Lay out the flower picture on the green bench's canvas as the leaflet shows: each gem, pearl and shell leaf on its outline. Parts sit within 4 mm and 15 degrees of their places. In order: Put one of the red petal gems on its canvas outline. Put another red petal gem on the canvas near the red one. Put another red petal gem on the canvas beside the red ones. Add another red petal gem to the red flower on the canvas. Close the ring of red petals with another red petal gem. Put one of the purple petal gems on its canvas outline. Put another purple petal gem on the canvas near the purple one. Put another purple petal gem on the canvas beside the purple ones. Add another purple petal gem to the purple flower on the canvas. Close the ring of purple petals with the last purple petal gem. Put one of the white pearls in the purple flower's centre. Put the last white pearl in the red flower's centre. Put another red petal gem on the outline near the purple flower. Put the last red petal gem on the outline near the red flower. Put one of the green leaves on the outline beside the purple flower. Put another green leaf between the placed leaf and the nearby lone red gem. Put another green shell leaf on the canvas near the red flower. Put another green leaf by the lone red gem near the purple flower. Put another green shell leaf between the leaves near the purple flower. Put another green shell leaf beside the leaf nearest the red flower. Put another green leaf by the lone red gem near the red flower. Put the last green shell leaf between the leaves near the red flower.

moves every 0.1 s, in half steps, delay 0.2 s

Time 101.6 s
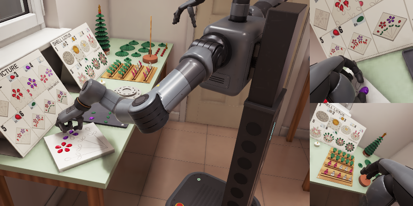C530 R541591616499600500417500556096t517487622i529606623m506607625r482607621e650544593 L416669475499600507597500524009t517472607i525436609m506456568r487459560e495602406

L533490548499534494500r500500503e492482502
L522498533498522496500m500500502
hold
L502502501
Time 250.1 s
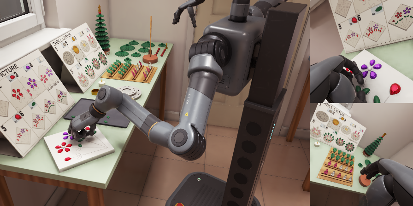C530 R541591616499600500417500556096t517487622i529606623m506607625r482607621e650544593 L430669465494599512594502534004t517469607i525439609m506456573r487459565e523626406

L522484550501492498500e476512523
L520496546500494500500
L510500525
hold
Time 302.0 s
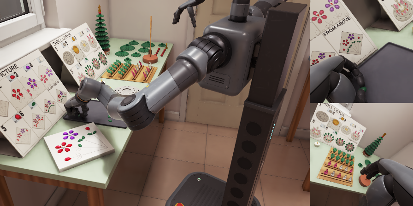C530 R541591616499600500417500556096t517487622i529606623m506607625r482607621e650544593 L416675511504599513592501460000t517467607i525445609m506456570r487459562e486610421

L500494500
L500494500
L500492500
L500492500
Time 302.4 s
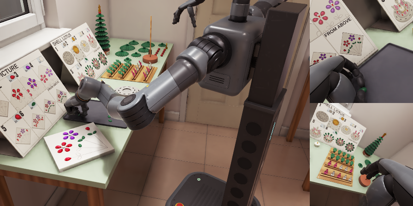C530 R541591616499600500417500556096t517487622i529606623m506607625r482607621e650544593 L416674511504599513592501460000t517467608i525445609m506456570r487459562e486609421

L500494500
L500496500
hold
hold
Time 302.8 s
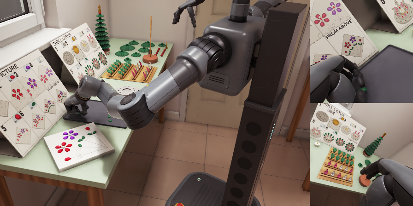C530 R541591616499600500417500556096t517487622i529606623m506607625r482607621e650544593 L416672511504599513592501460000t517467608i525445609m506456570r487459562e486609420

hold
L501500498
L500498496
L502496489
L504494483
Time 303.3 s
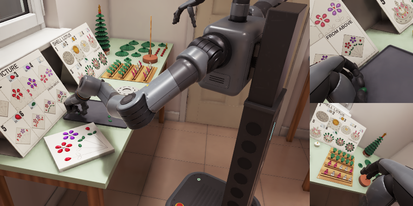C530 R541591616499600500417500556096t517487622i529606623m506607625r482607621e650544593 L416672511504599513592501460000t517467608i525445609m506456570r487459562e486609420

L506492476
L507490467
L510492459
L510492452500498500500
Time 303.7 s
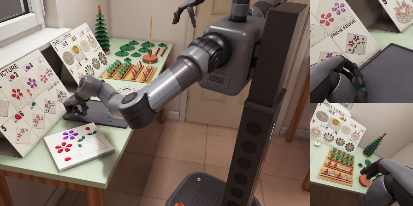C530 R541591616499600500417500556096t517487622i529606623m506607625r482607621e650544593 L416670507504599513592501460000t517467608i525445609m506456570r487459562e487606417

L511492445e518456461
L513494444
L513496444
L513498444501498498500
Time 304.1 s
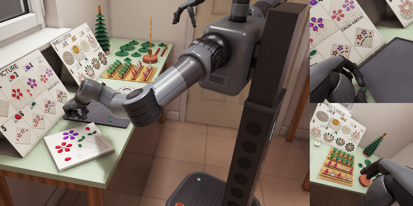C530 R541591616499600500417500556096t517487622i529606623m506607625r482607621e650544593 L419668496504599513592502461000t517467608i525445609m506456570r487459562e490599409

L511500443
L511500443
L513500444500498500500
L513502444
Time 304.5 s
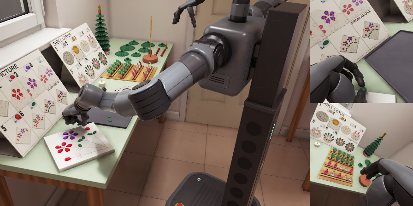C530 R541591616499600500417500556096t517487622i529606623m506607625r482607621e650544593 L422668483504599514592502462000t517467608i525445609m506456570r487459562e495589403

L511502445
L510500447498498499500
L510500452
L509500453
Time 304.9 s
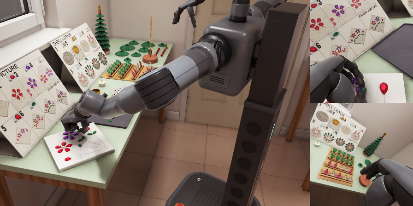C530 R541591616499600500417500556096t517487622i529606623m506607625r482607621e650544593 L424668471504599514593502463000t517467608i525446609m506456570r487459562e500579399

L509502456
L510502459
L508500458500498500500
L508500458
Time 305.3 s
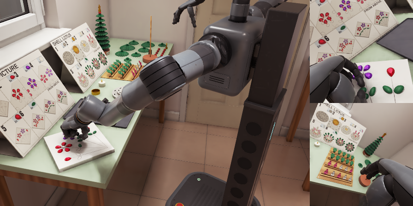C530 R541591616499600500417500556096t517487622i529606623m506607625r482607621e650544593 L426668461504599513593501463000t517467608i525446609m506456570r487459562e503571397

L507500459
L508500462
L506500468
L505500477
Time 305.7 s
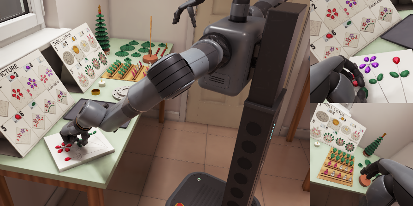C530 R541591616499600500417500556096t517487622i529606623m506607625r482607621e650544593 L428668452504599513593501464000t517467608i525446609m506456570r487459562e507569395

L503500485
L501502491
hold
L500500500500498500500
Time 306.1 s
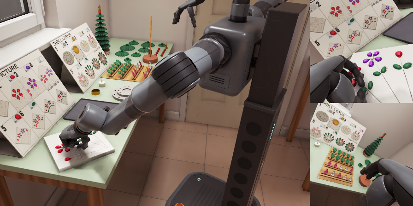C530 R541591616499600500417500556096t517487622i529606623m506607625r482607621e650544593 L429668448504599513593501464000t517467608i525446609m506456570r487459562e510567394

hold
hold
L500502500500506500500
L497506501500510500500
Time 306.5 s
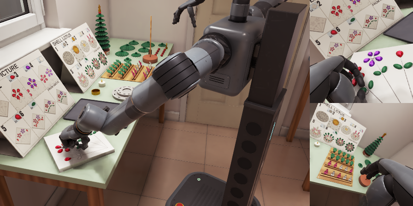C530 R541591616499600500417500556096t517487622i529606623m506607625r482607621e650544593 L429668448504599513594501465000t517467608i525446609m506456570r487459562e511568393

L496510502500510500500
L496512502500512500500
L497510501500510500500
L499508502
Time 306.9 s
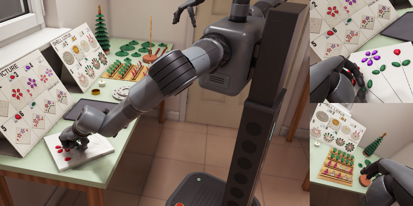C530 R541591616499600500417500556096t517487622i529606623m506607625r482607621e650544593 L429670448505599513591501459000t517467608i525446609m506456570r487459562e508567395

L500506500500502500500
L500504500
hold
hold
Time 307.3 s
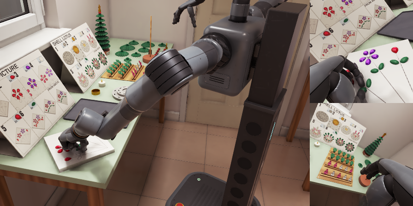C530 R541591616499600500417500556096t517487622i529606623m506607625r482607621e650544593 L429671448505599513589501455000t517467608i525445609m506456570r487459562e506567396

hold
L501502498
hold
hold
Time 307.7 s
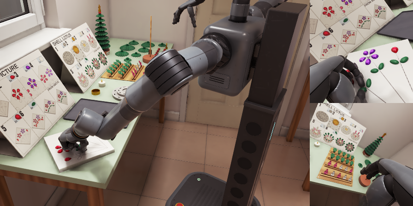C530 R541591616499600500417500556096t517487622i529606623m506607625r482607621e650544593 L428671448505599513589501455000t517467608i525445609m506456570r487459562e506567396

hold
Lt500498499i500501499
Lt500499500i500501500
Lt500501500i500499500
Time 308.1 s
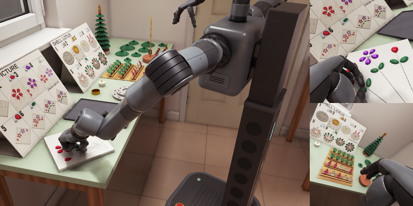C530 R541591616499600500417500556096t517487622i529606623m506607625r482607621e650544593 L429671448505599513589501455000t517467608i525445609m506456570r487459562e506567396

Lt500502500i500498500
Lt500503500i500497500
Lt500504500i500495500m500500501r500500501
Lt500504500
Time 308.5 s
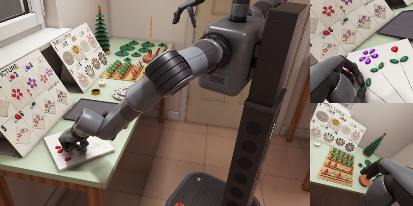C530 R541591616499600500417500556096t517487622i529606623m506607625r482607621e650544593 L429672448505599513589501455001t517468608i525444610m506456570r487459562e506567396

Lt500504500
L500498500
L500494500
L500488500t500498500i500499499m500500501r500501501
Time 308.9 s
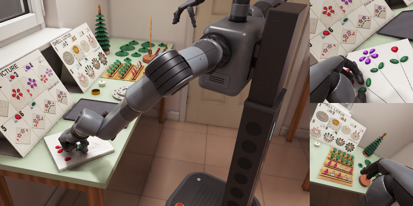C530 R541591616499600500417500556096t517487622i529606623m506607625r482607621e650544593 L429672448505599513589501455008t517472607i525439610m506456571r487459563e506567396

L499482502t500496500m500500502r500501502
L496476500501498503500m500500503r500501503e514494493
L497472498499498502500e535520475
L506472502499502497500m500500502e534524477
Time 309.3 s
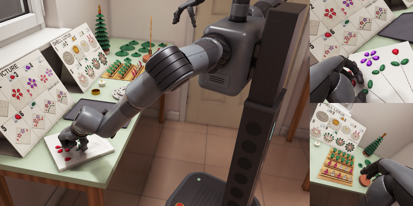C530 R541591616499600500417500556096t517487622i529606623m506607625r482607621e650544593 L428669448505599513589501455006t517471608i525439609m506456572r487460565e506565396

L510476507t500499500e523512486
L503484502e515510491
L499490502
hold
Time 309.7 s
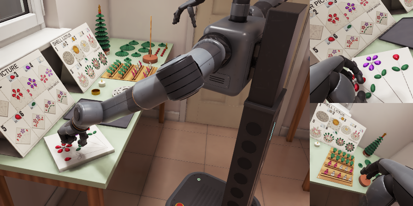C530 R541591616499600500417500556096t517487622i529606623m506607625r482607621e650544593 L429663448505599513589501455005t517469608i525438609m506456575r487460566e513568392

hold
L501484498e514506493
L501468498e525516487
L500460500e529522485
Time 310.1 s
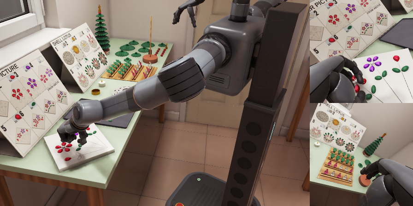C530 R541591616499600500417500556096t517487622i529606623m506607625r482607621e650544593 L429662448505599513589501455005t517469608i525438609m506456575r487460566e514569392

L500458500e528522487
L500460500e526524489
L500462500500502500500e522530492
L499462502e516532494
